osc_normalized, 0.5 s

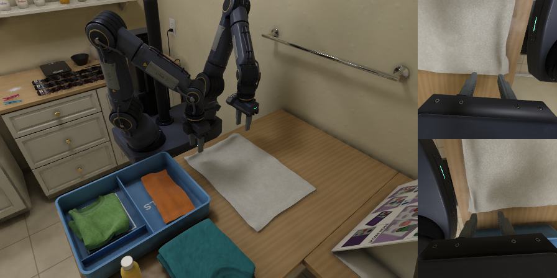R 308 -46 100, 0 0 -100, 100 -1 0, 44. L 310 190 99, 0 -1 -100, -100 0 0, 44. Base. Camera 966 -480 733, -64 48 -61, 60 80 0

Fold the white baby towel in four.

[0.513, 0.010, 0.144, 0.001, 0.003, 0.001, 0.21, 0.512, 0.009, 0.143, 0.000, 0.000, 0.000, 0.20, 0.000, 0.000, 0.000]
